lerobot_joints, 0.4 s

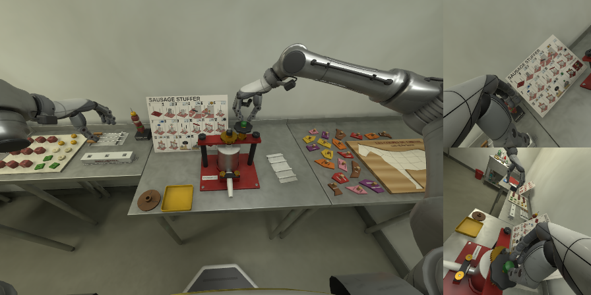R joints 77 63 -59 110 107 -59 -13, 614 -120 305, -4 5 -100, 26 97 4, 13, tips 16 34 134, 26 62 136, 7 65 135, -11 44 71. L joints 50 105 -54 135 62 -38 51, 558 379 314, 17 -5 -98, -95 26 -17, 60, tips 12 -13 134, 25 -89 135, 7 -89 136, -11 -90 132. Torso joints 802. Base. Head -3 46. Camera 136 -3 642, 69 -4 -72, -5 -100 0
{"right_j1.pos": 76.6, "right_j2.pos": 62.7, "right_j3.pos": -59.5, "right_j4.pos": 110.0, "right_j5.pos": 107.0, "right_j6.pos": -59.5, "right_j7.pos": -12.6, "right_grip.pos": 13, "right_thumb_x.pos": 15.8, "right_thumb_y.pos": 34.0, "right_thumb_z.pos": 134.0, "right_index_x.pos": 25.8, "right_index_y.pos": 62.1, "right_index_z.pos": 135.5, "right_middle_x.pos": 6.6, "right_middle_y.pos": 65.0, "right_middle_z.pos": 134.9, "right_ring_x.pos": -10.8, "right_ring_y.pos": 43.8, "right_ring_z.pos": 71.1, "left_j1.pos": 49.6, "left_j2.pos": 105.3, "left_j3.pos": -54.2, "left_j4.pos": 135.2, "left_j5.pos": 61.7, "left_j6.pos": -37.9, "left_j7.pos": 51.3, "left_grip.pos": 58, "left_thumb_x.pos": 12.3, "left_thumb_y.pos": -12.5, "left_thumb_z.pos": 134.2, "left_index_x.pos": 25.2, "left_index_y.pos": -89.2, "left_index_z.pos": 135.3, "left_middle_x.pos": 6.6, "left_middle_y.pos": -88.8, "left_middle_z.pos": 135.7, "left_ring_x.pos": -11.3, "left_ring_y.pos": -89.7, "left_ring_z.pos": 131.8, "t1.pos": 802.3, "forward.pos": 0.0, "left.pos": 0.0, "turn_left.pos": 0.0, "pan.pos": -3.1, "tilt.pos": 46.0}

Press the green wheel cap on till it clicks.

{"right_j1.pos": 76.6, "right_j2.pos": 62.7, "right_j3.pos": -59.5, "right_j4.pos": 110.0, "right_j5.pos": 107.0, "right_j6.pos": -59.5, "right_j7.pos": -12.6, "right_grip.pos": 2, "right_thumb_x.pos": 17.2, "right_thumb_y.pos": 39.1, "right_thumb_z.pos": 134.9, "right_index_x.pos": 25.9, "right_index_y.pos": 54.6, "right_index_z.pos": 135.6, "right_middle_x.pos": 6.6, "right_middle_y.pos": 58.5, "right_middle_z.pos": 136.0, "right_ring_x.pos": -10.8, "right_ring_y.pos": 43.7, "right_ring_z.pos": 71.2, "left_j1.pos": 49.6, "left_j2.pos": 105.3, "left_j3.pos": -54.2, "left_j4.pos": 135.2, "left_j5.pos": 61.7, "left_j6.pos": -37.9, "left_j7.pos": 51.3, "left_grip.pos": 58, "left_thumb_x.pos": 12.3, "left_thumb_y.pos": -11.8, "left_thumb_z.pos": 134.2, "left_index_x.pos": 25.2, "left_index_y.pos": -89.2, "left_index_z.pos": 135.3, "left_middle_x.pos": 6.6, "left_middle_y.pos": -89.5, "left_middle_z.pos": 135.5, "left_ring_x.pos": -11.2, "left_ring_y.pos": -89.9, "left_ring_z.pos": 131.9, "t1.pos": 802.3, "forward.pos": 0.0, "left.pos": -0.1, "turn_left.pos": 0.0, "pan.pos": -3.1, "tilt.pos": 46.0}
